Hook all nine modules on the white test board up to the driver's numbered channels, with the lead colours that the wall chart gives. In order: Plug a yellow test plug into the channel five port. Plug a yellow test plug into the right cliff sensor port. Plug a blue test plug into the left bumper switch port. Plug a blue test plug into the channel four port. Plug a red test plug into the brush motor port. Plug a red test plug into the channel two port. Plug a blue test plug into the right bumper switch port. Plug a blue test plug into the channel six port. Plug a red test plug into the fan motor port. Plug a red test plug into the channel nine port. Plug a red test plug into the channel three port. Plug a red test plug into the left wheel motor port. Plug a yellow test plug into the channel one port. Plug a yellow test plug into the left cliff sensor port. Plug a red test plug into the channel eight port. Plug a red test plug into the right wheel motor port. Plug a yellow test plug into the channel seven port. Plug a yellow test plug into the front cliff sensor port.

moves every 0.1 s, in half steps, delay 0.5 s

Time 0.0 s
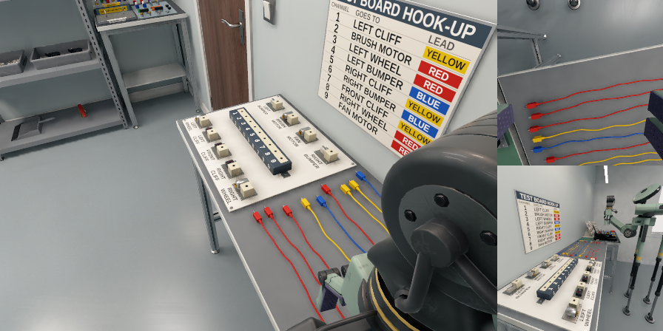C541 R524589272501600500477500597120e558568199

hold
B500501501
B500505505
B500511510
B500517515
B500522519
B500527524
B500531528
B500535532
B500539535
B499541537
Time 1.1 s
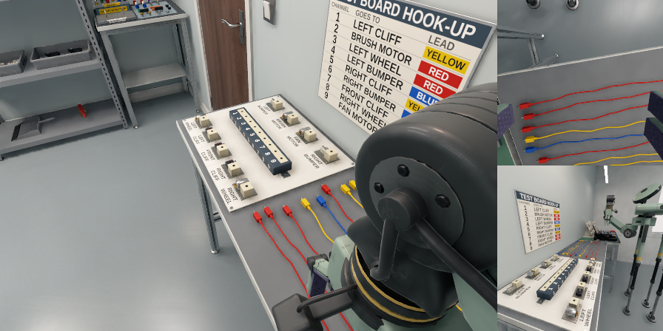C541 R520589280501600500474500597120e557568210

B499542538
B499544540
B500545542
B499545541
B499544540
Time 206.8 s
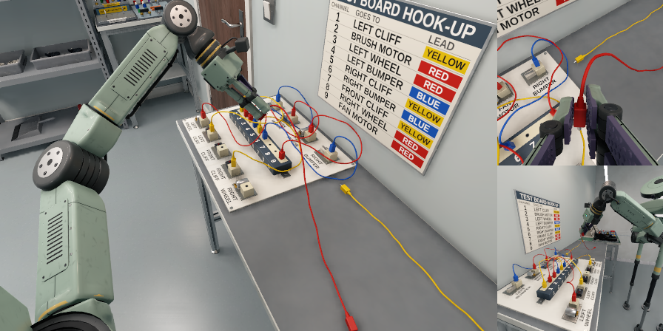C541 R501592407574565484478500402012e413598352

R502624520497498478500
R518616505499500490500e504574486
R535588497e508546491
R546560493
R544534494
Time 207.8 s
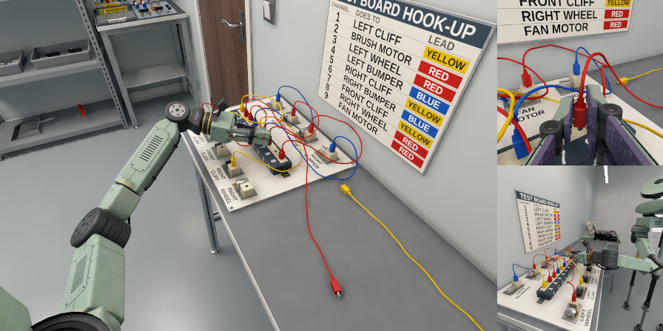C541 R507628423597522490490500401012e413639349

hold
hold
R499504498
R499510498
R499512498
R500510500
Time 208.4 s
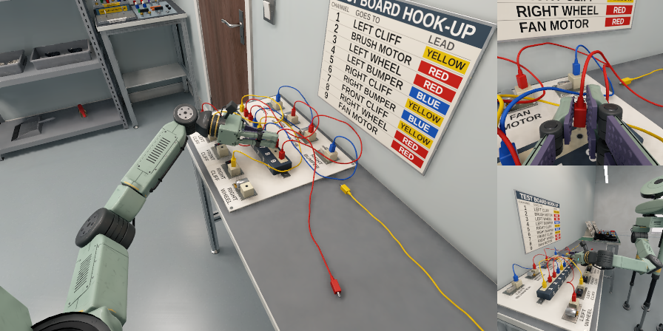C541 R509629423597522490490500401012e414639350

R500510500
R500514500
R500520500
R502526499
R502530499
R502532499
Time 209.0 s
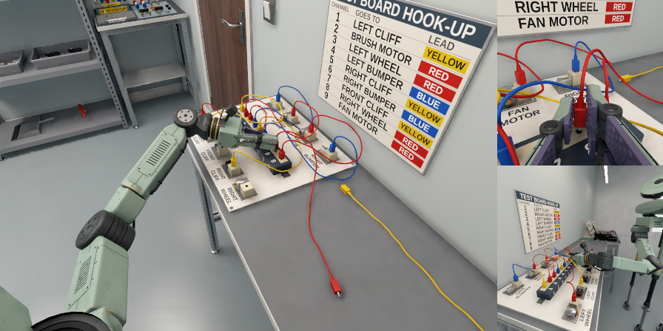C541 R509631422597522490490500401012e414641349

hold
hold
R504514499
R504504499
R504500499
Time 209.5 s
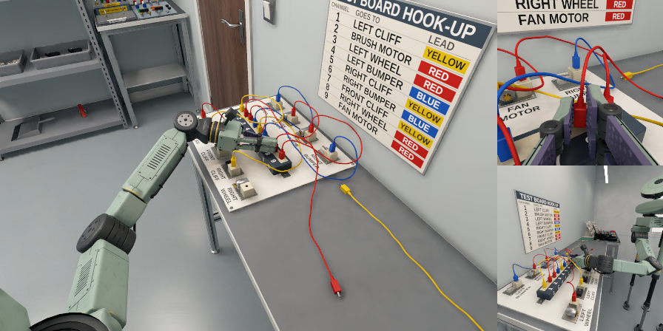C541 R509634422597520490490501401012e414643348

R502498499
R502496499
hold
hold
R501498497500500500510
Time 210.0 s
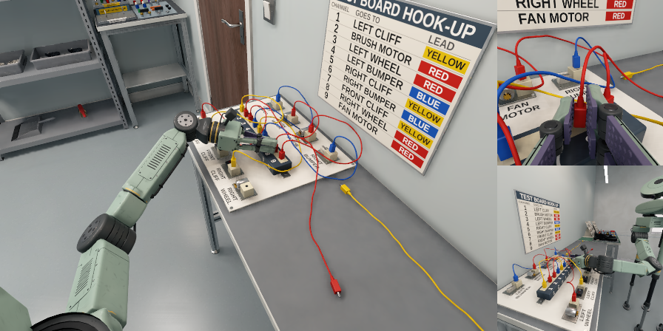C541 R509634423597522490490500401012e414643348

hold
hold
hold
R489498504
R468492506
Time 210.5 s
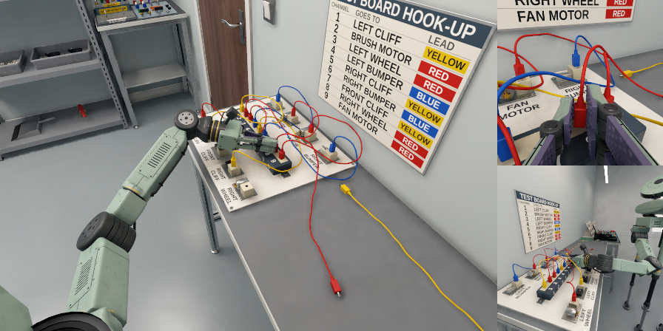C541 R509634423597523490490500401012e414642349

R448474508501498504500
R435454506502498512500
R442428504503496522500
R460404498502492533500
R489400485501486542500
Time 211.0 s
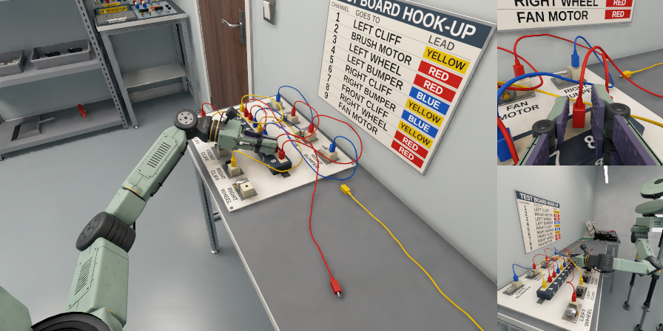C541 R508633423597523490490500401022e413642349

R510414465501476548500
R526440450498470547500
R533456441496466545500
R539466437493464544500
R542474434491462543500
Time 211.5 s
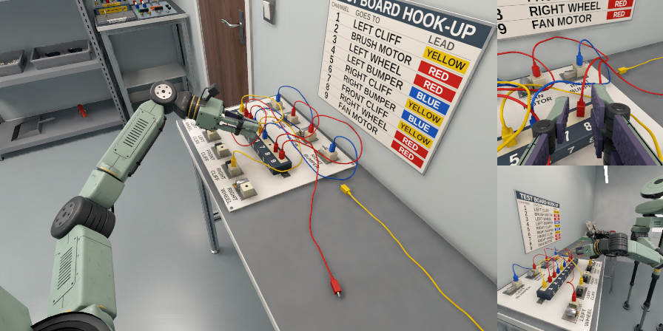C541 R495614423590544496496500400022e405622349

R543478431488460540500
R544484433485460538500e556396492
R545486431481460538500e576426507
R547488430478460536500e593454520
R548490428478458535500e602470524
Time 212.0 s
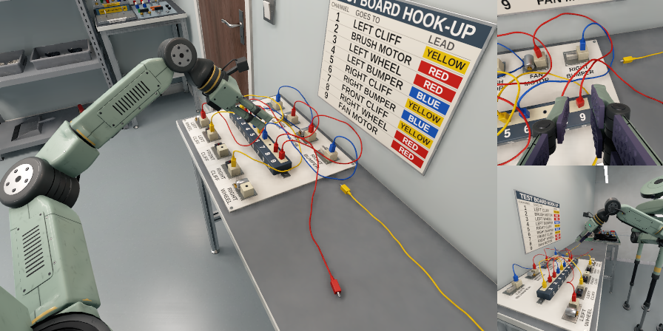C541 R503603409566574516523500403022e400598345

R546492428476458531500e605484525
R545492425475456527500e602484517
R544496421473454526500e597476507
R543498417474452523500
R540498416475452519500
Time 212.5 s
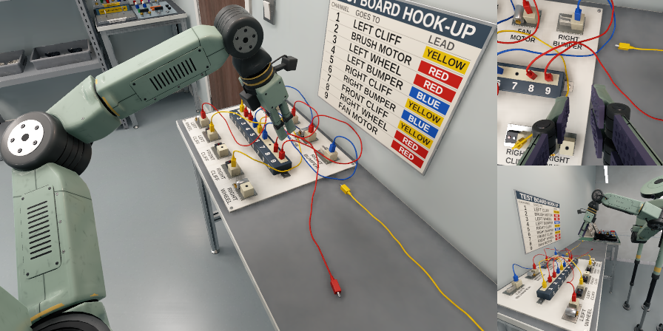C541 R515599391530593520556500417022e416574345

R536500415475452512500
R532504412478452509500
R533508405479450507500e528504502
R529514402482450504500e518516509
R525530402484450501500e506532519
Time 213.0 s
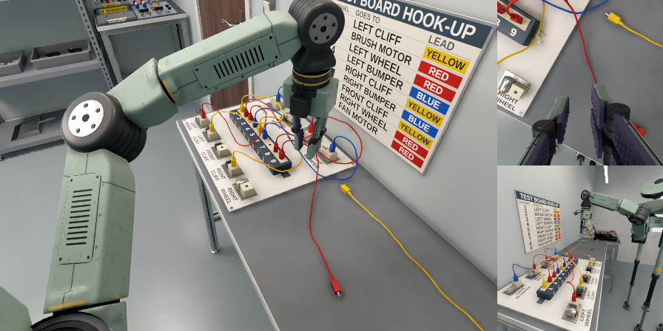C541 R526598371503600505585500447022e440568348

R520546405485452500500e496536520
R514566413487456500500e485536519
R508584428489464499500e476536518
R501588445491474499500e483556526
R497580463495484497500e487560525
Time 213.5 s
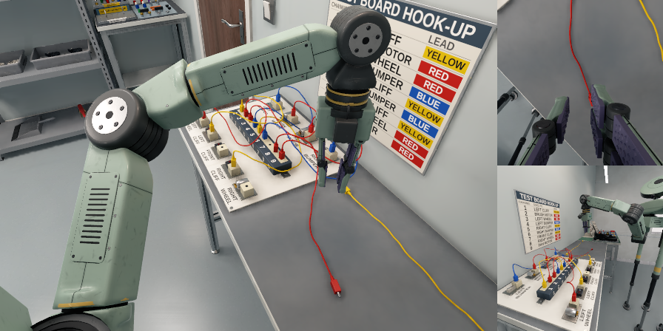C541 R534600347498599487599500488022e450567347

R497564478497492497500
R496548487497496499500
R498530492
R499514496500498500500
hold
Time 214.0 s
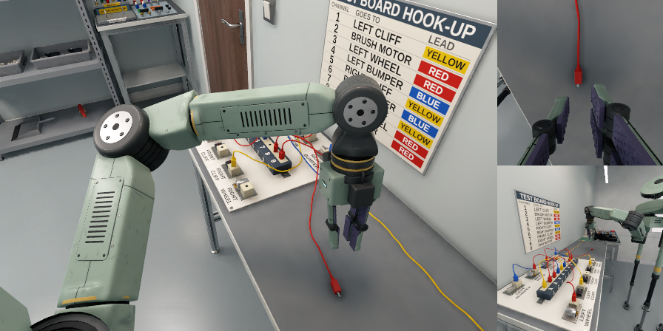C541 R536619328503598479598501520022e447577352

hold
hold
R501520502500506500500
R499540504500510500500
R499560504500508500500
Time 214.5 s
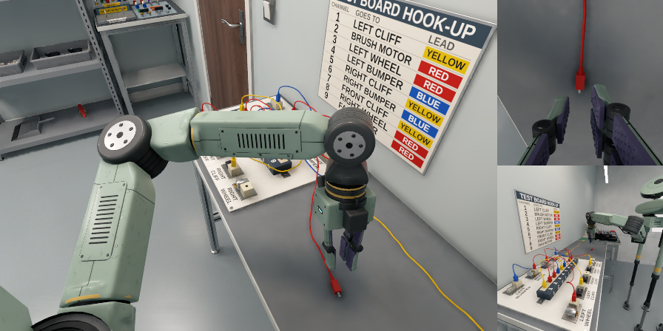C541 R536628326505597478597500523022e445583355

R501564504499506498500
R500558500
R500544500
R500528500
R500516500
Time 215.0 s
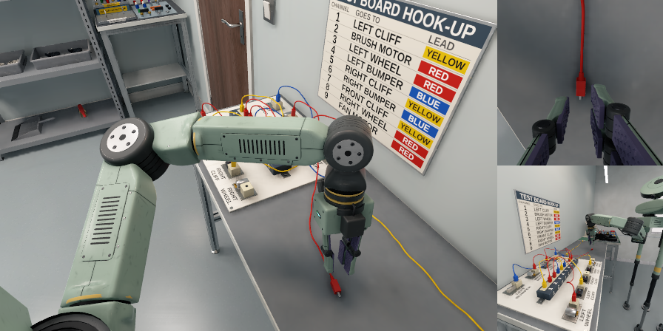C541 R536635326504597478598500518022e445587356

R500508500
hold
hold
R500500500501500502478
hold
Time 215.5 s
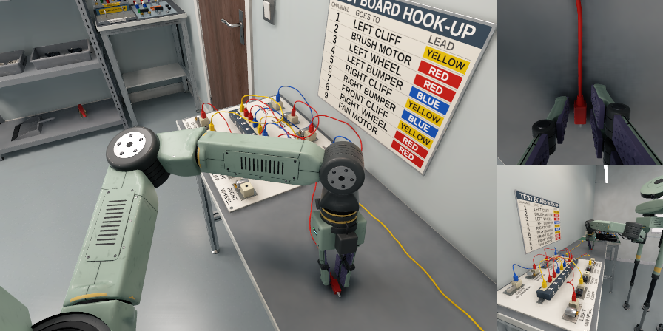C541 R536645326504597477599500517022e445592357

R500500500500500500500
hold
hold
hold
R500498500
R500484500500504500500
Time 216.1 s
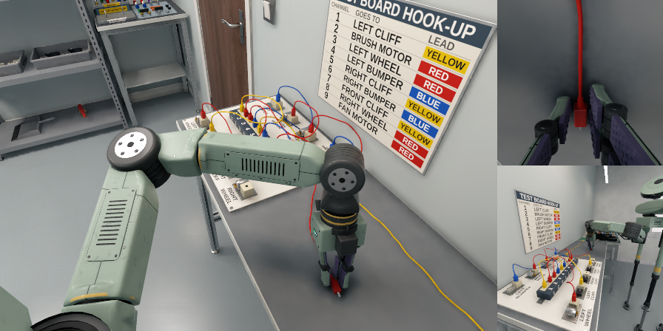C541 R536645327503597478599500517013e445592357

R503466501502508499500
R504444501504516501500e517478494
R505426503504524501500e525472492
R504408505509534501500e530462488
R502398506511542501500
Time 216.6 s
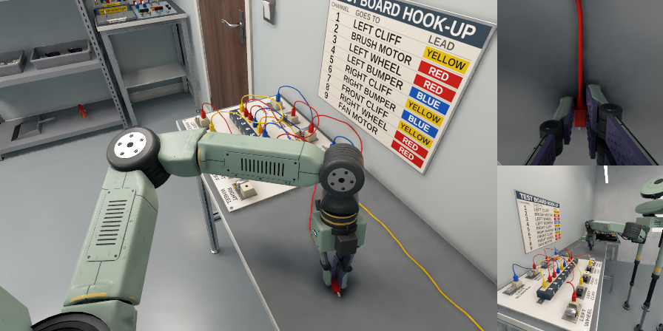C541 R536645327504597478599500517012e445591357

R500402506515550500500
R496412508516554497500
R492426509517554494500
R486436509518554492500
R479444513520556489500
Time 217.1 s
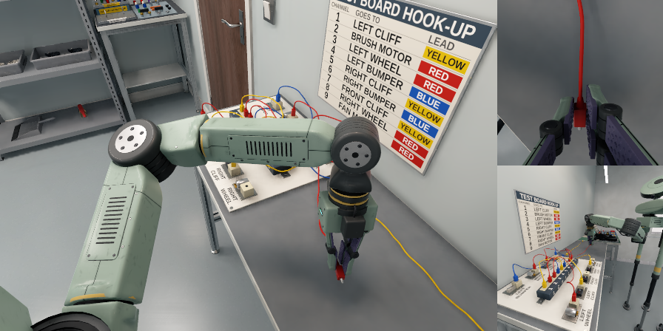C541 R536630327500598481600500500012e449586356

R470450518521554487500
R462456527524550482500
R452462534524546477500e419512503
R444468541523544474500e394516498
R437472546522542470500e381534496
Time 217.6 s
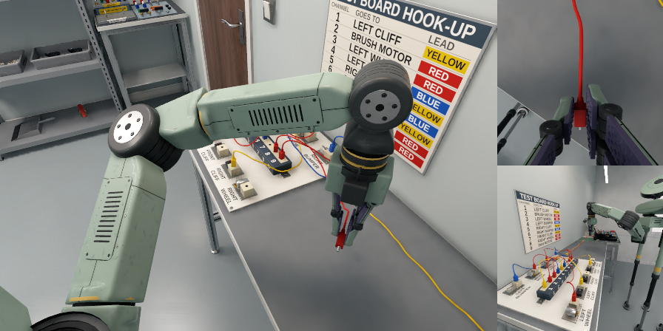C541 R534606329500600498586499450012e451576352

R432478549521538468500e368548488
R426482558520536464500e367576484
R423486561517532463500
R422490563515530462500
R422496565512528460500
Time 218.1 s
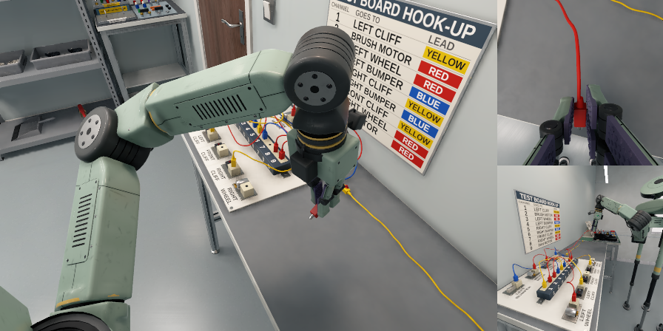C541 R524597336519597514560500420012e435578352

R421498568510528461500
R420502572510526459500
R421508574508526460500
R427514572505524458500
R432522577505524456500
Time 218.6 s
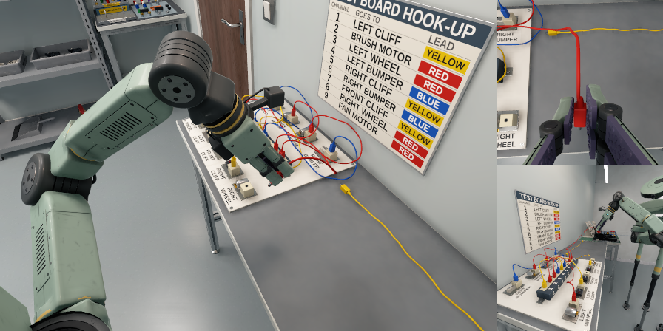C541 R503592352556581518530500405012e400608347

R446542579504520459500
R462564577502514461500
R485594564500508468500
R502614546499502477500
R519616525
